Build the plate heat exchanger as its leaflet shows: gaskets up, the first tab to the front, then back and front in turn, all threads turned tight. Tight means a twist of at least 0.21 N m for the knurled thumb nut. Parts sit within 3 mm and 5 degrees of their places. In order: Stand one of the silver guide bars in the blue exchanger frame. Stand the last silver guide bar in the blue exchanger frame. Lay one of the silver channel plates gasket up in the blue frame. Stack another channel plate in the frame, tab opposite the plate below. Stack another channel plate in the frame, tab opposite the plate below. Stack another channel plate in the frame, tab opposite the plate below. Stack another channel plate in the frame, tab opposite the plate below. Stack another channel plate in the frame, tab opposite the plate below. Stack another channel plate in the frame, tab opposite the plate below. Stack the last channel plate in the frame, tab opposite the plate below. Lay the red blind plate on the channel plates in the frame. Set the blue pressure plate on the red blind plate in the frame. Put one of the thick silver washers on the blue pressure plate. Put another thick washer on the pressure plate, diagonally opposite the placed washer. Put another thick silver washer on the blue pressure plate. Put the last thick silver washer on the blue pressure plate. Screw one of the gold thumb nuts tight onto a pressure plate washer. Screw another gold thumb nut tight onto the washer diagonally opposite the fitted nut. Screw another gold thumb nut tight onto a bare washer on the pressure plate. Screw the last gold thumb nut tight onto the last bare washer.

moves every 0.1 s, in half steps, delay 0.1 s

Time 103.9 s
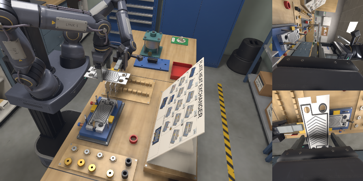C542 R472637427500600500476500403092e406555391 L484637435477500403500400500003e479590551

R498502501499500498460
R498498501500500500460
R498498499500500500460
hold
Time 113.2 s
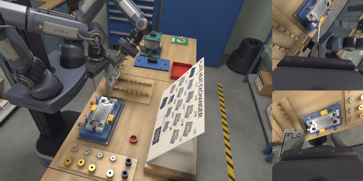C542 R470637412500600500464500407092e399554390 L481639448439568460443427462003e470569528

R496474516500480500500 L500496473470456532500
R499476523 L502494472465456531500
R503482530 L505494474464456527500
R505490538 L505494474461456524500
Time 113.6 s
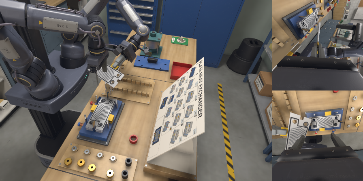C542 R470632416500600500477500403092e399554391 L482639442444541428475409467003e472574537

R508496541 L505494476460456520500
R508498539 L508494477461458516500
R506498534 L507494481466464512500
R502500522 L503494489475474507500
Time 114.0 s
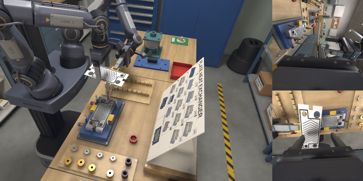C542 R472631425500600500476500403092e404554391 L484638436467511406496401490003e477584548

R500500513 L500496494485484505500
L497498497492494500500
hold
hold
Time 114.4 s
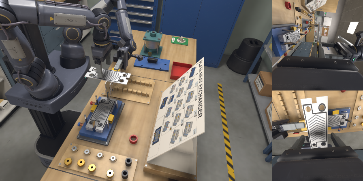C542 R473631427500600500476500403092e405554392 L484637435477501403500400499003e478588550

hold
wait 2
L498496499
hold
hold
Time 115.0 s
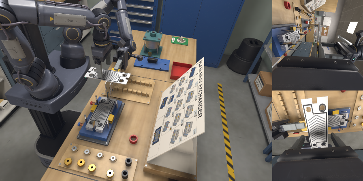C542 R473631427500600500476500403092e405554392 L484637435477500403499400500003e479588550

hold
R501506498499498498500
R503514497
R501524498
R498528499
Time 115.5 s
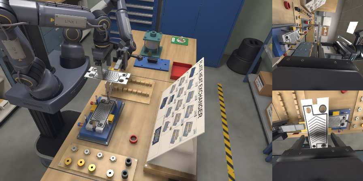C542 R473633427501600500477500403092e405554392 L484637435477500403499400500003e478588550

R498524501
R498514501
R498506501
R498502499498500499460
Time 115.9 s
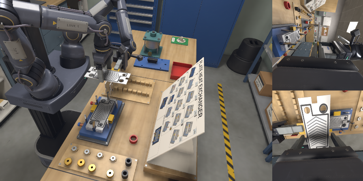C542 R473638427501600500477500403092e407555391 L484637435477500403499400500003e478588550

R498500499498500499460
R498498501500500500460
hold
R498498501500500500460
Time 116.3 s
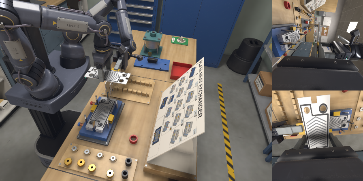C542 R473638426501600499477500403080e407555391 L484637435477501403500400500003e478588550

R498498501500500500490e504504493
R498498501500500500490 L498500501500500500513
R498500501500500500490
R498498501
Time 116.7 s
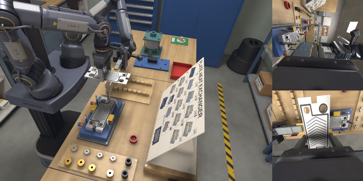C542 R473638426501600499477499403079e408555391 L484637435477500403500400500003e478588550

hold
L498498499
hold
L499498502
R498500499 L500498515
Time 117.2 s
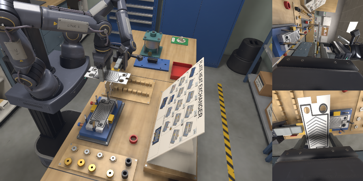C542 R473638427501600499477499403079e408555391 L484637435477500403500400500016e479588550

R496502495 L504500526
R496506487500498500500 L505500538502502499500
R495510476500492500500 L504502541506506498500
R494516466500474500500 L498508534515518495500
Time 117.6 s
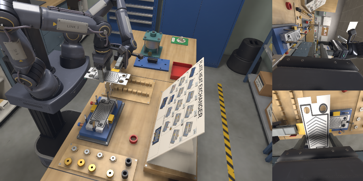C542 R473639425500600499478499402079e407555390 L485637441476501403499400499016e475585553

R493520461500456500500 L487514520529530491500
R491522457500444500500 L481520514537540485500
R491522455500436500500 L480522516540544482500
R493522456500434500500 L481524520539546478500
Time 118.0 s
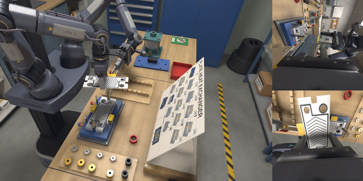C542 R472644416500600500512500401079e404556387 L483641446456524414488403479016e473577545

R494522458500436500500 L482524522538546474500
R491524457500434500500 L482526524537548470500
R491524457500434500500 L484524523534546467500
R492528459500434500500 L486524525529546464500
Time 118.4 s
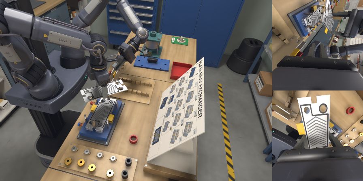C542 R470649407500600500557500418079e402557385 L480647451439555443460416462016e472572534

R493532462500436500500 L488522524527546463500
R494538473500436500500 L490522524524546462500
R497540482498436499500 L493520525521546458500
R498532492498446499500 L495520524516546456500
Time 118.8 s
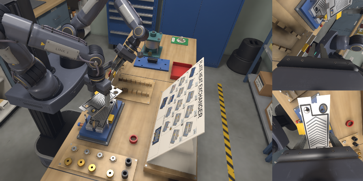C542 R469656400500600501585500448079e403558382 L479651455443577472431436466016e470569527

R498520499500458500500 L496520522514546454500
R498508501500476500500 L498518521510546455500
L499516519507546454500
L501514516501544454500
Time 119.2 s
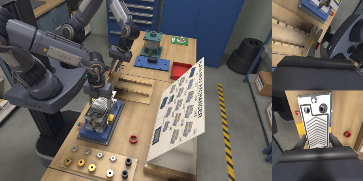C542 R469661399500600500597500477079e406560380 L478655460465594496407465490016e463564523

L500514515498542457500
L501510510497532468500
L500504506498522478500
L499502502499510488500
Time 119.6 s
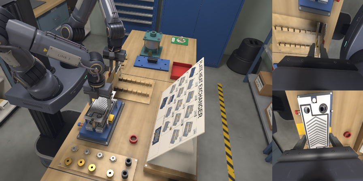C542 R469661399500600500597500477079e406560380 L479658463497600501402497520016e455558524

L498500501499504496500
hold
hold
hold
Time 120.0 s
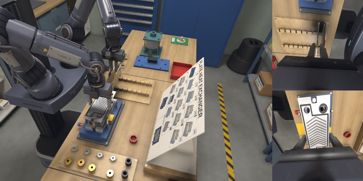C542 R469661399500600500597500477079e406560380 L479659463500600500403500524016e454558524

hold
L499500502
L499500504
hold
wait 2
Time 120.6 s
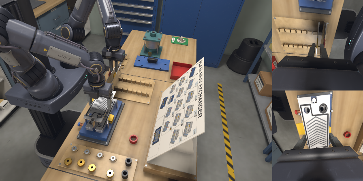C542 R469661399500600500597500477079e406560380 L479659463500600500403500524016e454558525

R499502502502500499500 L498508501
R499506502504500501500 L499520498
R499512502 L499532498
R498518501 L499536498
R499530502 L498528501
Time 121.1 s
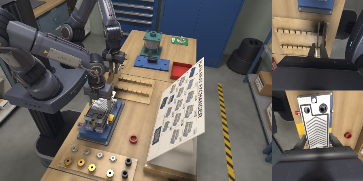C542 R469663399500600502597501477079e407561379 L479664463500600500403500524016e457560522

R499538502e524518482 L497516503
R499538502 L499506502
R498534501
R498526501
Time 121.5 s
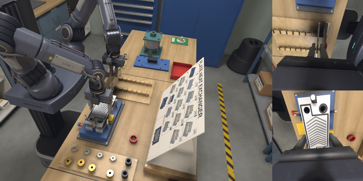C542 R469671399500600502597501477079e412565376 L479667463500600500403500524016e458560521

R498514501
R498506501
hold
hold
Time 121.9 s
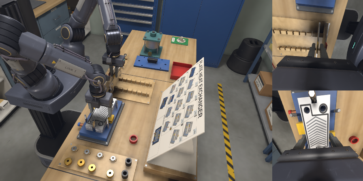C542 R469675399500600502597501477079e414565375 L479667463500600500403500524016e458560521

R499498502500500500513 L498498501499498498484
hold
L498500501500500500500
L499500502
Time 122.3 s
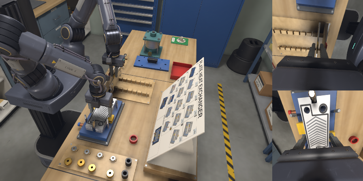C542 R469675399500600501597500477088e414565375 L479667463500600500403500523016e458560521

R498500501
hold
R498486501 L498486501
R498464501 L498462501
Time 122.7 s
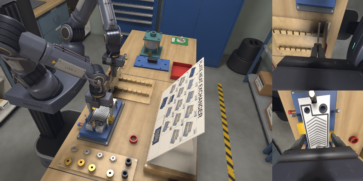C542 R469675399500600501597500477092e414565375 L479667463500600500403500523003e458560521

R499434502500506500500 L498430501
R497408505500518500500 L498400501
R498404509500536500500 L498390501501498502500
R498424515500550500500 L496406499502494506500
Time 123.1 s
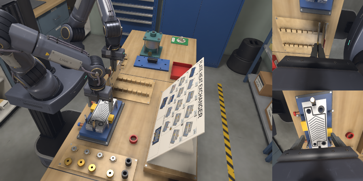C542 R469659399500600501595500468092e403559381 L479650463500600500403500523003e450556527

R501448516500560500500 L496436495503484516500
R501464518498562501500 L497468488505470530500
R499470519499564502500 L497490482503462539500
R499472519501562502500 L496500480500458542500
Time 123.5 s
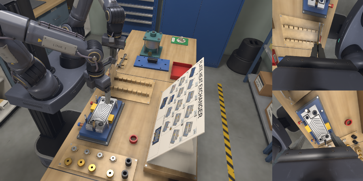C542 R469649403501600501576500435092e401557384 L478639461488599501401488510003e451556526

R497472520500562500500 L494502479494456543500
R497472520500562500500 L495500476492456544500
R497472520500564500500 L498500473490456543500
R499472519500564500500 L500500471485456542500
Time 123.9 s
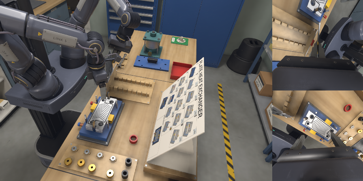C542 R469644406500600501539501408092e399555387 L478639456458590491412457481003e460562523

R499470519498562501500 L500498471480456539500
R497470520498562501500 L502496470478456540500
R497472520500550500500 L502496470475458536500
R497472520500534500500 L505496469473456535500
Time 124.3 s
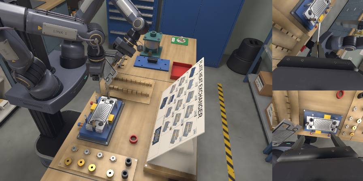C542 R469637411500600500489500401092e398554389 L478639449439569460443427462003e468568528

R500472523500518500500 L508496471470454532500
R502476529 L510496472467456531500
R504482536 L510494470462456528500
R506492542500500500500 L512494471461456524500
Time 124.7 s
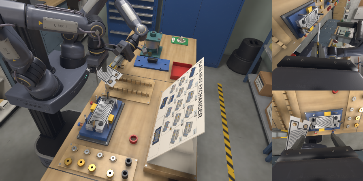C542 R470631416500600500477500403092e399554390 L480639442445541428475409467003e471573537

R506496542 L514494475462456520500
R506498540 L514494477460458518500
R503498532 L511494480464464513500
R502500522 L507494488475474507500
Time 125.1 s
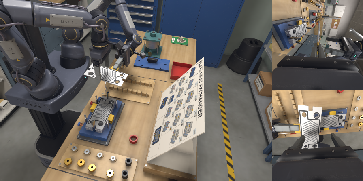C542 R472631425500600500477500403092e404554391 L483638437467510406497401490003e476583547

R501500512 L502496493485484505500
hold
hold
hold
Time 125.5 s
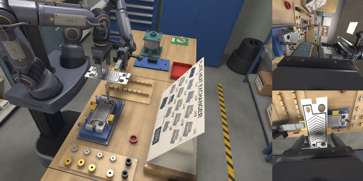C542 R473631427500600500477500403092e405554391 L484638435477500403500400500003e478587549

hold
hold
L498496499
hold
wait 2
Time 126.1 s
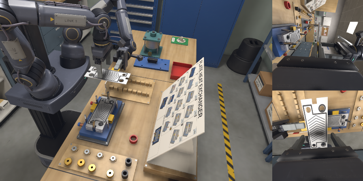C542 R473631427500600500477500403092e405554391 L484637435477501403500400499003e478587549

R498506499
R499514498
R500524500
R500530500
R498524501e514506492
